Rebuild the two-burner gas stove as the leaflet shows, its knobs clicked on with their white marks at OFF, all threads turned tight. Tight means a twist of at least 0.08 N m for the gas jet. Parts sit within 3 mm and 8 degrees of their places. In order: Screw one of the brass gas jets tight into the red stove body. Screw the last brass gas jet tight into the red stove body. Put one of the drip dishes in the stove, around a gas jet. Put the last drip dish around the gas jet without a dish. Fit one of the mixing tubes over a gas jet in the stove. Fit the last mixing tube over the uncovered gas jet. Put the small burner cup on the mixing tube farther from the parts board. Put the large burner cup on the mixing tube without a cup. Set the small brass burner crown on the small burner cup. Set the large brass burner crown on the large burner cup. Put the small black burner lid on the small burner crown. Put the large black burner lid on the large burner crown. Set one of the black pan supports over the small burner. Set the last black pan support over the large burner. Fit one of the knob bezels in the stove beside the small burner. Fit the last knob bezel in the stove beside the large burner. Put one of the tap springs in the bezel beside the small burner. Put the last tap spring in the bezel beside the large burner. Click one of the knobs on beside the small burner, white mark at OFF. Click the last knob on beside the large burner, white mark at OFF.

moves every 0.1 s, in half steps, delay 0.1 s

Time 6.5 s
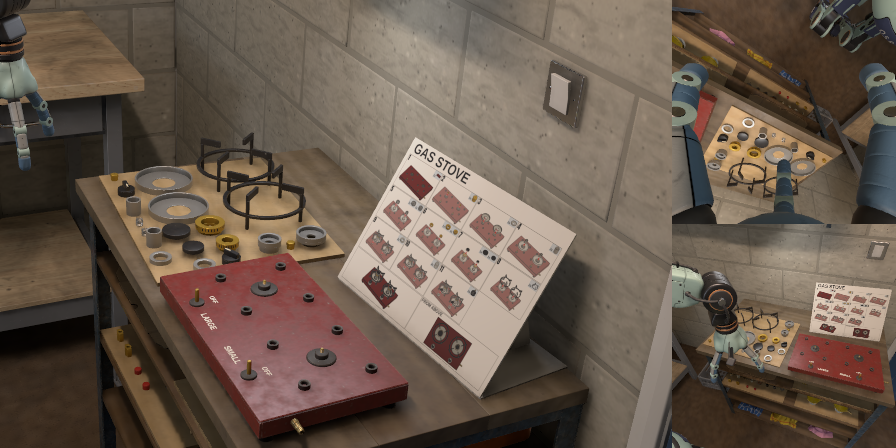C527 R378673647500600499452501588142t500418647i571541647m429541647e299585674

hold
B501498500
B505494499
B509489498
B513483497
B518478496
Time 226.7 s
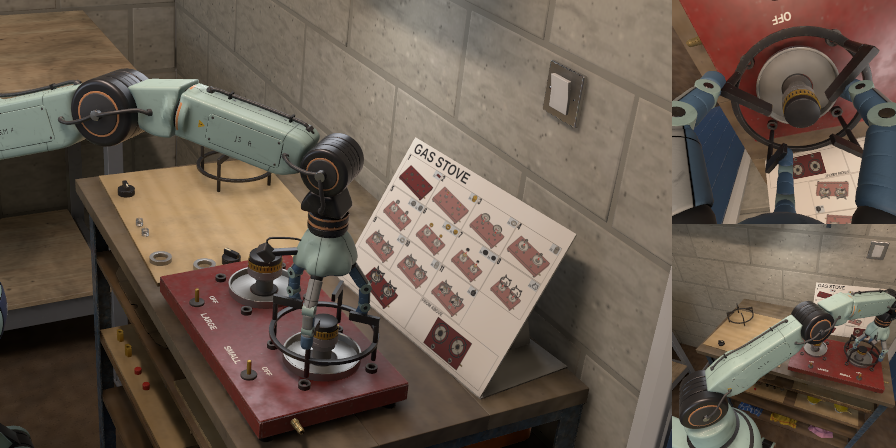C527 R509710584500600500530500595110t500432649i551532649m449532649e428643616

hold
hold
R500506500
R498514501502502499500
R498516501
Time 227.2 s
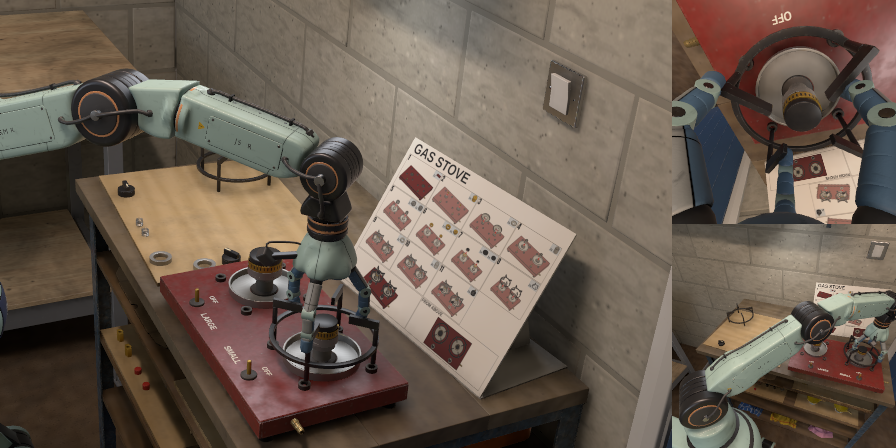C527 R509712584500600500531500595110t500432649i551532649m449532649e428642616

R499512498
hold
R500500500
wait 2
Rt500502503i504502501m496502501
Rt500508504i503502501m497502501
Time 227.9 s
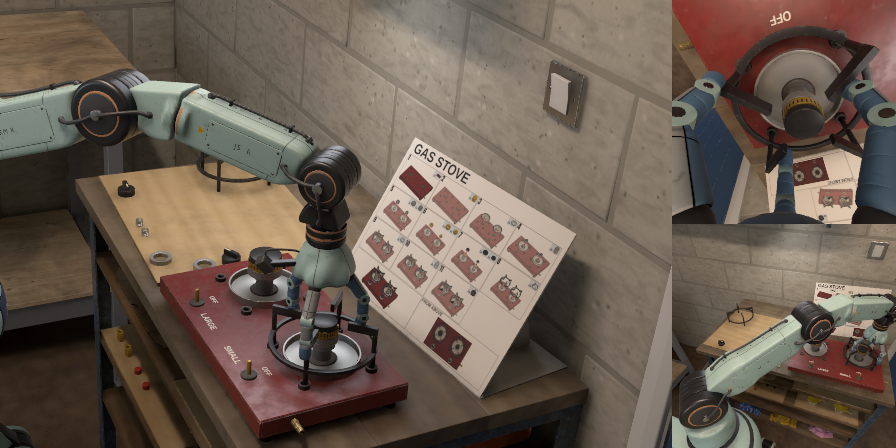C527 R509714584501600500531500595110t500432649i552532649m449532649e428642616

Rt500510504i503501501m497501501
Rt500506503i505501501m495501501
Rt500500501i506500500m494500500
Rt500492498i509499499m492500499
Rt500483494i511501498m490501498
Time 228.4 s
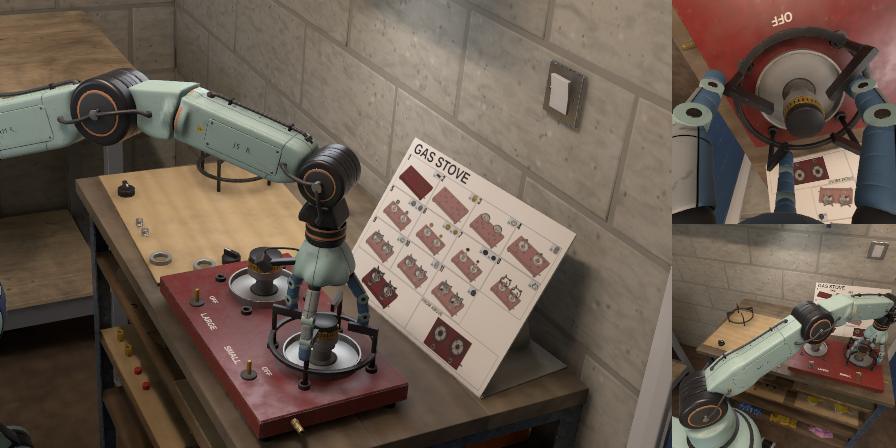C527 R508713584501600500531500595122t500430652i559536651m442536650e428642616

R501504502t500480491i508504498m493504499
Rt500493496i506505498m494505498
Rt500503500i502503498m497503498
Rt500507502
hold
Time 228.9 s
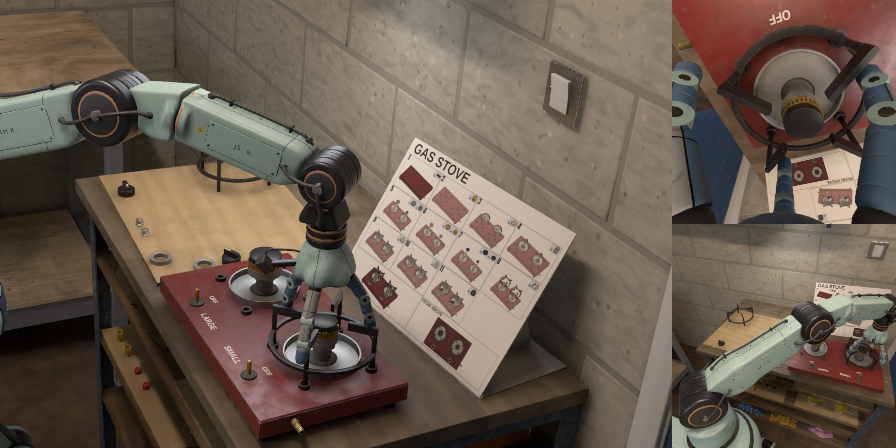C527 R509714584501600500531500595142t500417646i569540648m432540648e428643616

R499496498t500503500m499500499
R500482500t500505502i495497502m505496502
R498466504t500501500i501500500m499500500
R494460524t500505501i493496502m506496502
R487464549t500510502i487493503m513493503
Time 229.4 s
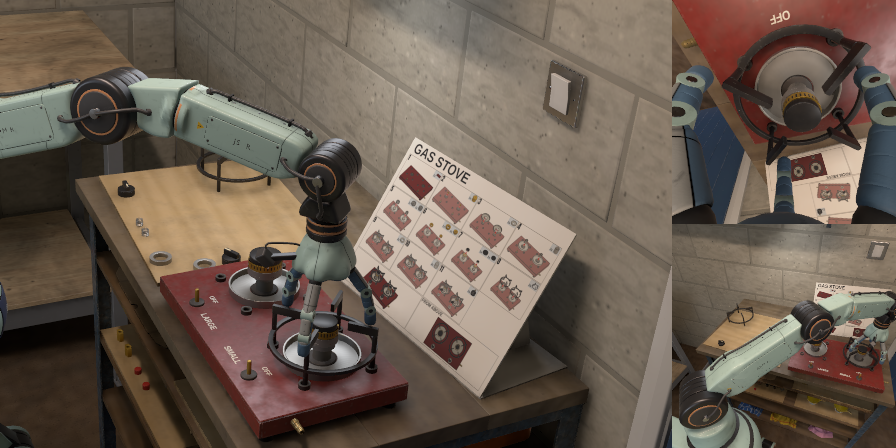C527 R508709585501600500531499595139t500422648i567539648m433539648e426639617

R481476575t500512503i484491504m516491504
R475490593t500494498i507504497m493504497
R472496602t500490497m488507496
R470498603
R471498604
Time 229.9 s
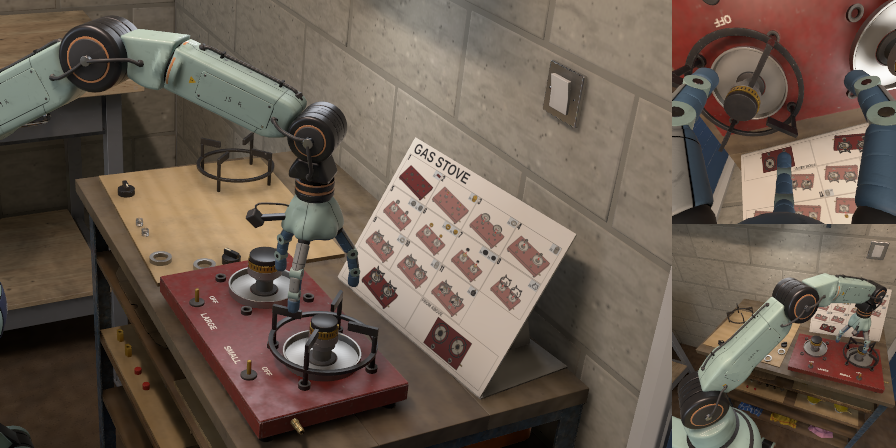C527 R502705609501600500531500595137t500422647i565538648m435538648e419621632

R471498604
R473500603
R472500602500502500500
R472500602
R473500603
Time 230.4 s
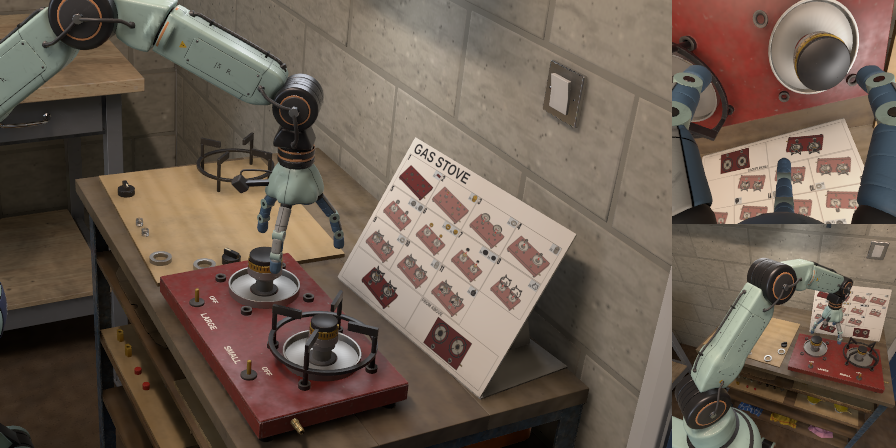C527 R495705637502600499532500595142t500421646i568539647m432539647e411612645

R473500603501500502500
R473500603501502502500
R473500603
R470500603
R472500602
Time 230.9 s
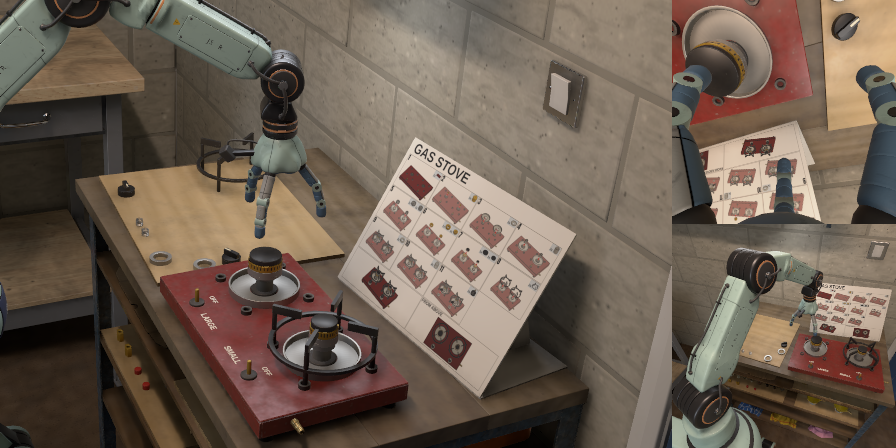C527 R487705666501600499533500594142t500421647i568539647m432539647e406609656

R471500604501502502500
R471500604
R473500603
R473502603500500500500
R473502603
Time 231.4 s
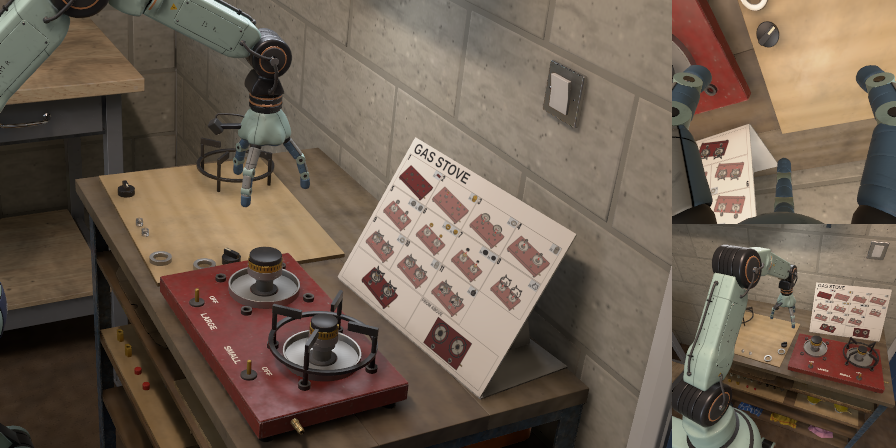C527 R479705695501600499534500594142t500421646i568539647m432539647e404609668

R471500604
R471500604501502502500
R472500602
R473500603
R471502604
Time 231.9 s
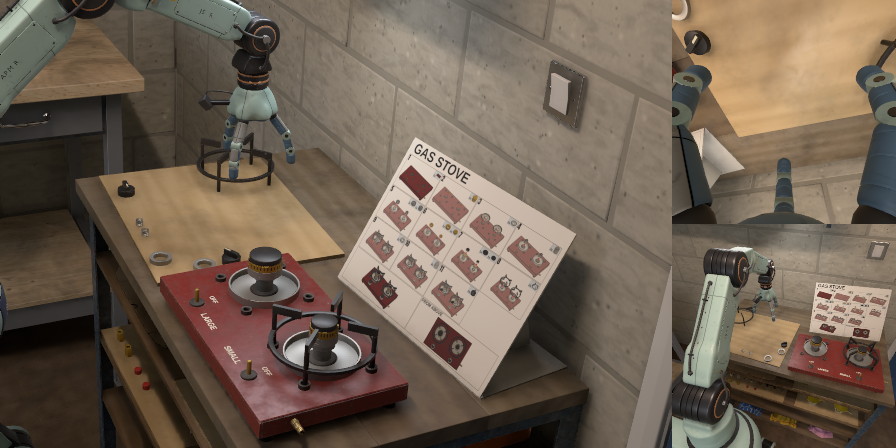C527 R472705724501600499535501594142t500421647i568539647m432539647e403615680

R471504604
R471504604502502499500
R473508603
R473516600
R473524597
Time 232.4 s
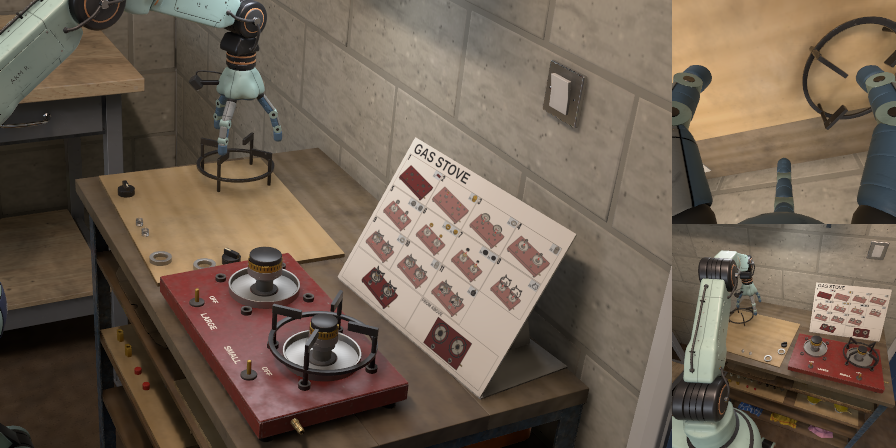C527 R464706752501600499536500593142t500421647i568539647m432539647e402626696

R478536585
R483544565
R490544538
R496536514
R500520503
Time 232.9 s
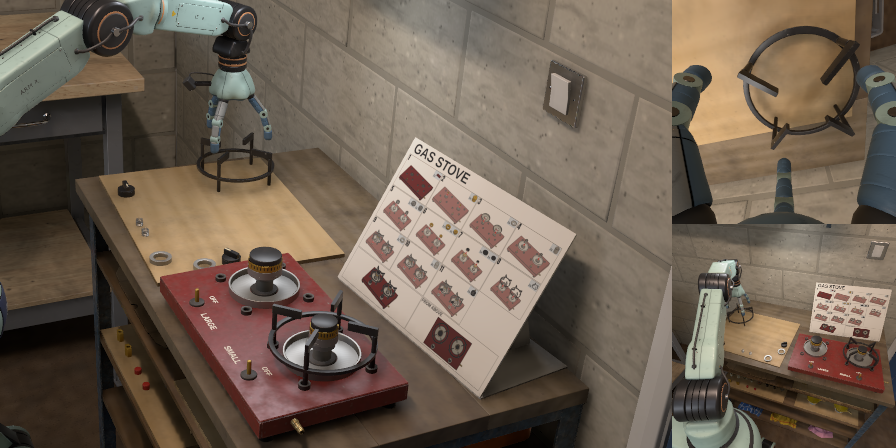C527 R459717770501600499536500593142t500421647i568539647m432539647e403640706

hold
hold
hold
R502514499
R502528499
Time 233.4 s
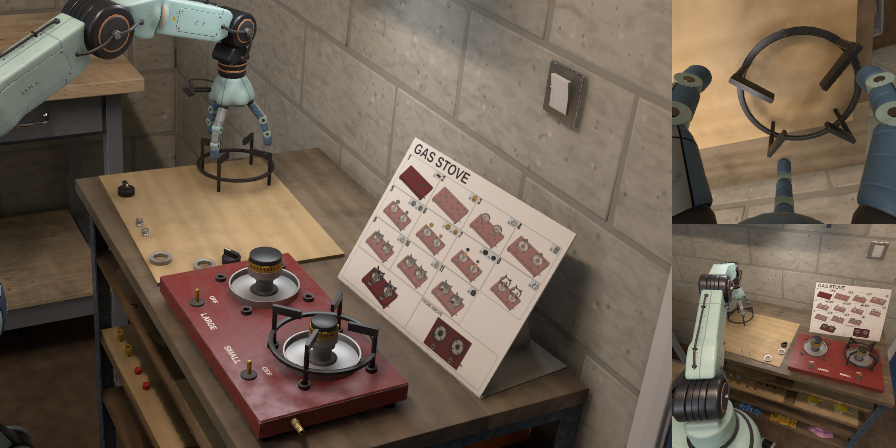C527 R460719770501600500536500593142t500421647i568539647m432539647e403640706

R500532500
R500528500
R500516500
hold
hold
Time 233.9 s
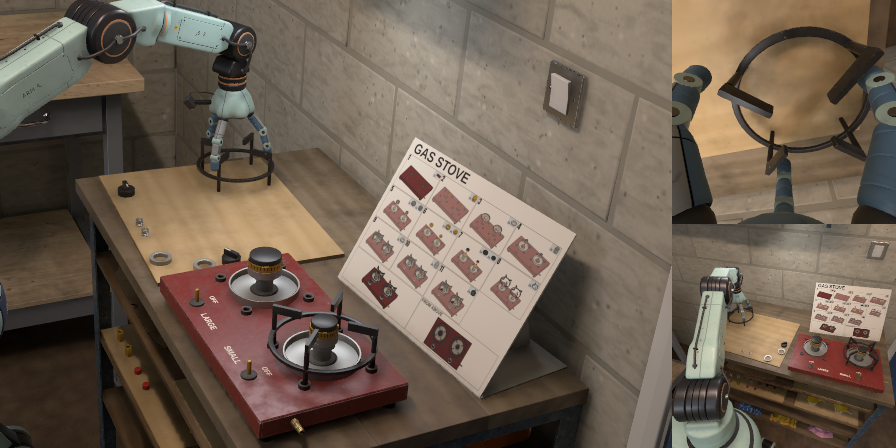C527 R460725770501600500536500593142t500421647i568539647m432539647e404642706

Rt500505500i496498500m503498500
Rt500515504i488493503m512493503
Rt500516504i487493503m512493503
Rt500513502i488493502m511493502
Rt500509501i488492502m509494501
Rt500510501i487489502m510493501
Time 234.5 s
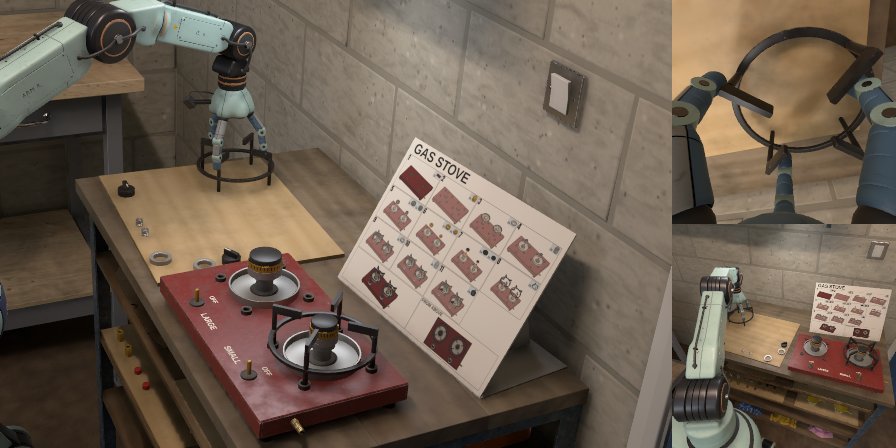C527 R460725770501600500536500593116t500433649i555535649m444534649e404642706

Rt500513501i487486501m510490501
Rt500516501i488483500m510488500
Rt500520501i490481500m510486500
Rt500525502i491479500m510484500
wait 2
R500486500
R500466500
